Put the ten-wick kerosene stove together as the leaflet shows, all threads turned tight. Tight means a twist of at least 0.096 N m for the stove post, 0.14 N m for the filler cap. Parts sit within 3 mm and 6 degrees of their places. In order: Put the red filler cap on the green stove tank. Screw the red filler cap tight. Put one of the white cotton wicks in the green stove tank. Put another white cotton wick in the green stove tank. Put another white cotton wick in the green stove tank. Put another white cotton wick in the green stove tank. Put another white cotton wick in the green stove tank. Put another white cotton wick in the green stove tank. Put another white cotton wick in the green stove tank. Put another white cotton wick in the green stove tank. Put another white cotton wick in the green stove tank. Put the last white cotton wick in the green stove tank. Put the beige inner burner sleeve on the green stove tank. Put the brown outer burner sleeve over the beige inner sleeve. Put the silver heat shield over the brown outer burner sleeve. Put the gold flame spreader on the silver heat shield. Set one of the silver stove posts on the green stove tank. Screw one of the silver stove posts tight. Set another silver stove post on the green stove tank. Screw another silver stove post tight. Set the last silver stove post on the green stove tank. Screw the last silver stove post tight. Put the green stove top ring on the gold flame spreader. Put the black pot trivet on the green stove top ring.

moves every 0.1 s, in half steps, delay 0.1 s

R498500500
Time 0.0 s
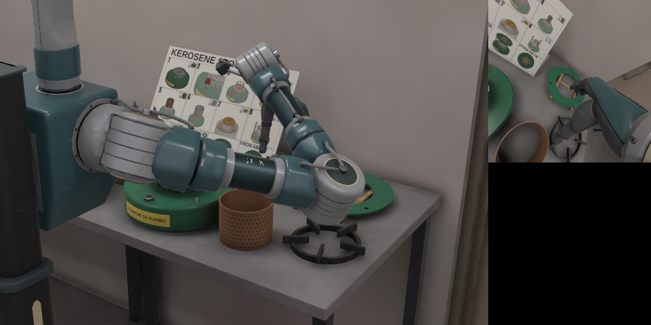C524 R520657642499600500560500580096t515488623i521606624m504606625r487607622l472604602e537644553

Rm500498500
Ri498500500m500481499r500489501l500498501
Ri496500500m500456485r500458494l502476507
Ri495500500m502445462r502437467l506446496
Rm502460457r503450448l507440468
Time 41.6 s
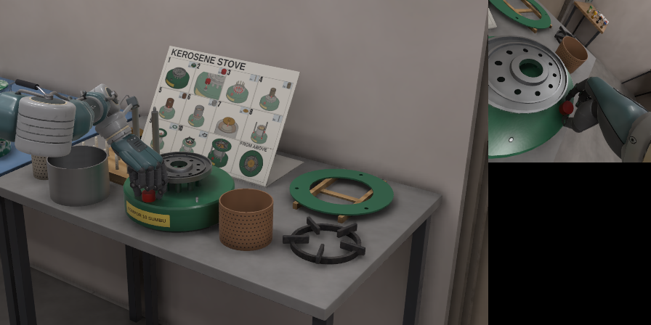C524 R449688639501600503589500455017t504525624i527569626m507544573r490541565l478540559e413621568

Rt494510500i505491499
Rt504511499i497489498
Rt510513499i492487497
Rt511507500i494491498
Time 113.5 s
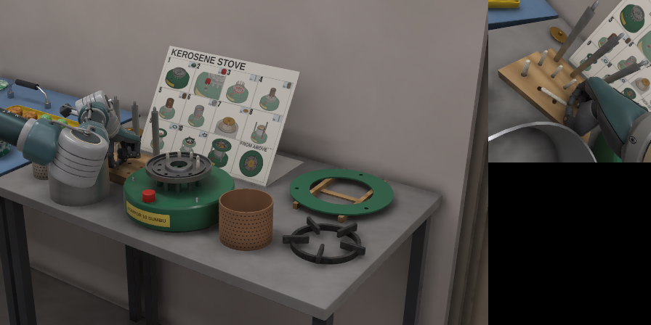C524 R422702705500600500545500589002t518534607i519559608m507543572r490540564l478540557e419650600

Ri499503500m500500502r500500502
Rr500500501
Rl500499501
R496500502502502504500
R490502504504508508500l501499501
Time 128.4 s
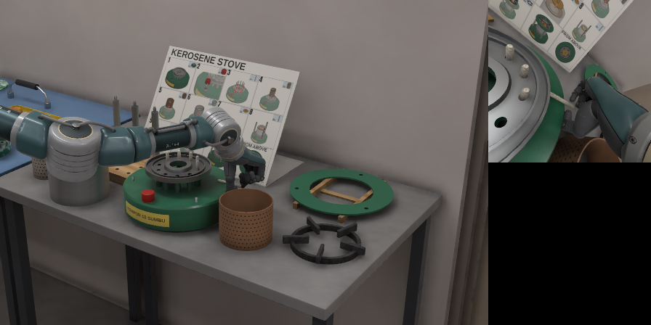C524 R499696655500600500554500584010t517529606i518565608m507544574r490540566l478539560e419641589

Ri500495500
Rt500502500i500495500
Ri501495500
Rt500502500i501495500
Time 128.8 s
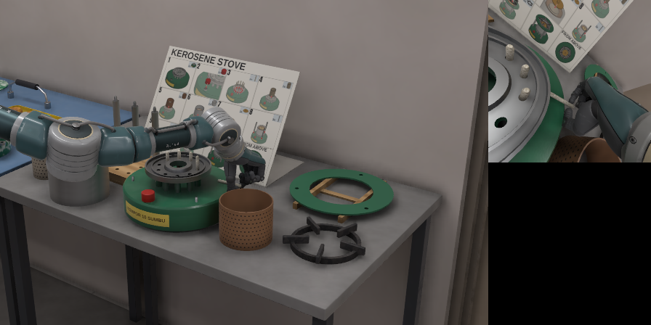C524 R499696655500600500554500584002t517534607i518558608m507544574r490540566l478539560e419641588

Rt500503500i501495500
Rt500503500i500495500
Rt500500499i500499499
Rt501502497i501498497m500500498r500500498l501501498
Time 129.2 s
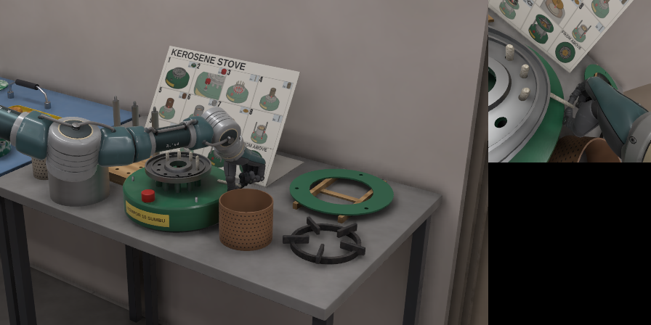C524 R499696655500600500554500584000t517536607i519553609m507544574r490540566l478539560e419641588

Ri501497497m500500497r500500497
Rt501504498i501496498m500500497l501500497
Rt500503500i500497499m500500497r500500497l501500497
Rm500500497r500500497
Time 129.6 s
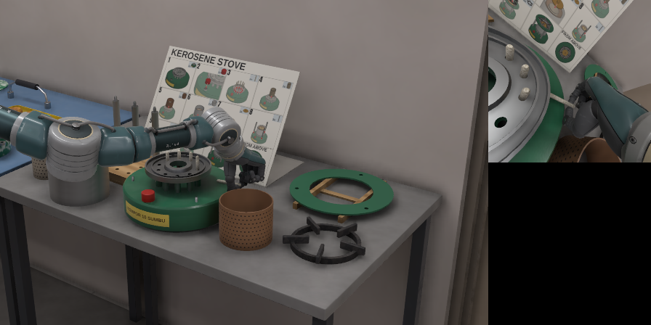C524 R499696655500600500554500584000t518536605i520552607m507544571r490540563l479539557e419641588

Ri500497499m500500497r500500497l500500498
R496498500500494500500m500500497r500501497l500500498
R496494502500486500500t501503499m500500497l500501498
R498490506500476500500
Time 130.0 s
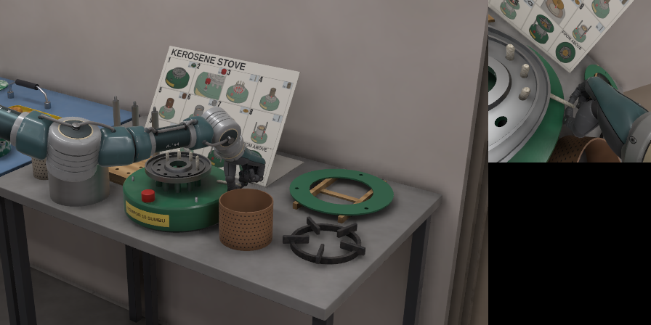C524 R499696655500600500552500586000t517536606i519553608m507544567r490540559l479539554e419641589

R498488510500468500500
R498486510500462500500i501496498m500501499r500501499l500501499
R498486510500462500500
R494486508500466500500
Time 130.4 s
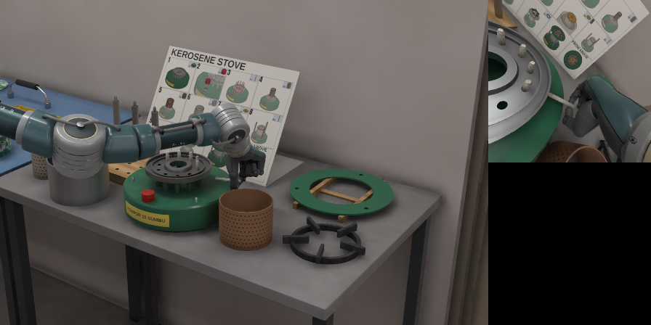C524 R499693657500600500529500596000t518536606i519552608m507545565r490541558l478541553e422642599

R488490506498476498500
R482492503498486498500
R478492503
R478488501
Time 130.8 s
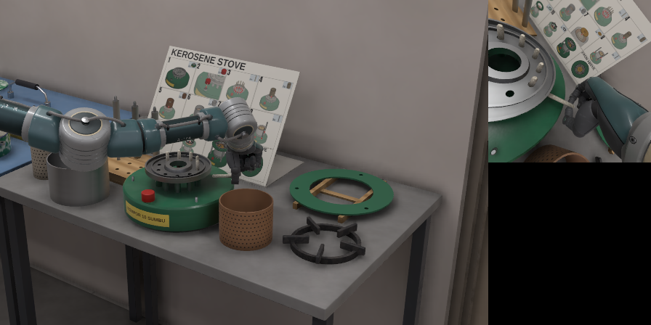C524 R496691659500600500514500599000t518536606i519552608m507545565r490542558l478541552e422641599

R482484499
R486482501
R486480501
R486480501
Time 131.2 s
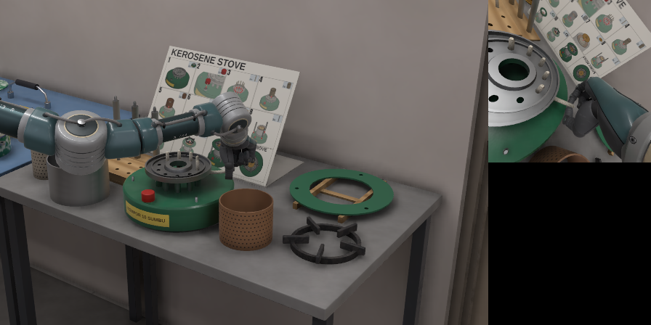C524 R493687659500600500514500599000t518536606i519552608m507545565r490542558l478541552e421640595

R486480499
R486480499t500502499i500498499
R484480501m500499501r500500501l500500501
R484480501m500499502
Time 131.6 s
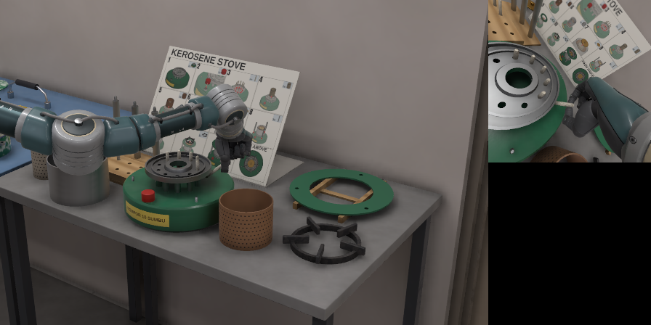C524 R491683659500600500514500599000t518537606i519551607m507545565r490542558l478541552e421639592

R484480501i500499500r500500502l501499502
R482482501t500501500m499500502
R484486501t500502500i500498499
hold
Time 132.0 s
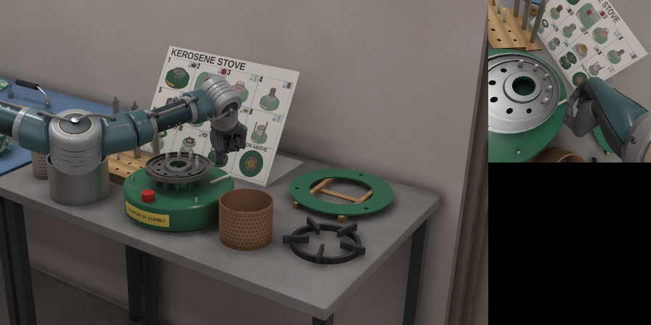C524 R488679659500600500514500599000t518538605i519551607m506544567r490542560l479540554e420637588

Rt500503499i500497499m500500499r500500499l500500499
R498500500t500503499m500500498r500500498
Rt500501499i500498499l500501498
Rt500502500m500501500r499500500l500501500
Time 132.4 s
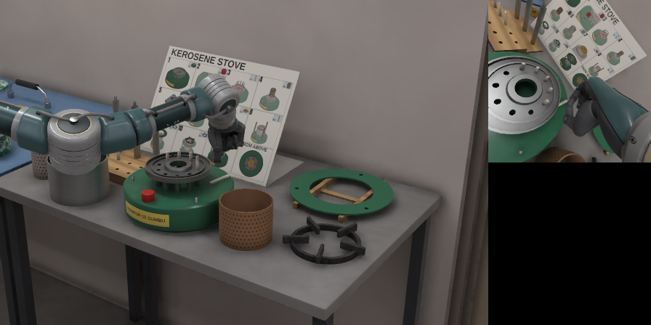C524 R488678659500600500514500599000t518539606i519550607m506544566r490541559l479540554e420637588

Rm500500501l500500501
Rm500500502r500500502
hold
R496494500
R496484500m500500501
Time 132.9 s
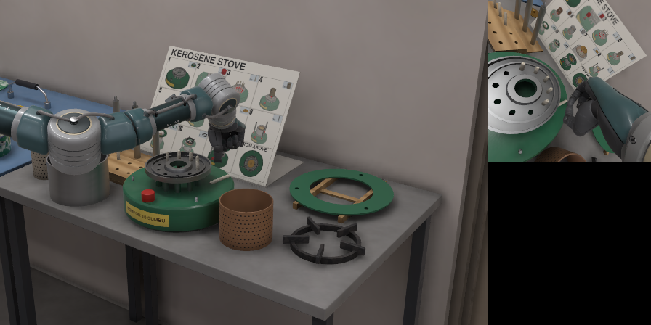C524 R487678659500600500514500599000t517539606i519550607m506544567r490541560l478541554e420637588

R498478498
R498476498
R498482500
hold
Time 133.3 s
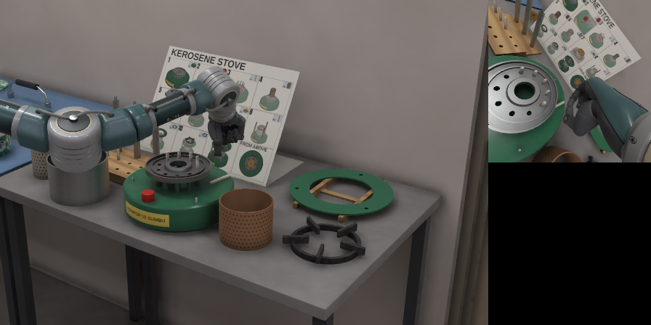C524 R488673659500600500514500599000t517539606i519550607m506544568r490541560l478541554e420636589

hold
hold
B500497500
B501489500
B502479500
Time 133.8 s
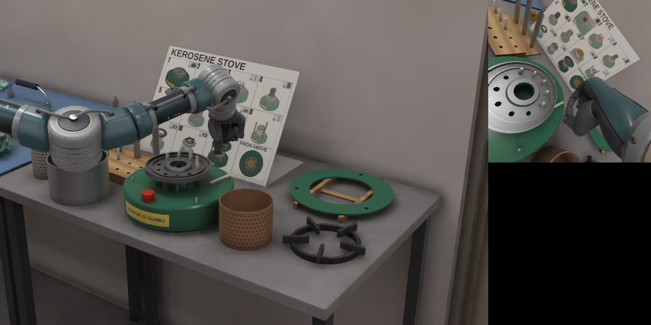C524 R489673659500600500514500599000t517539606i519550607m506544568r490541560l478541554e422636588

B502469500
B502463500
B503461500
Rt500501499i500499499 B503464500
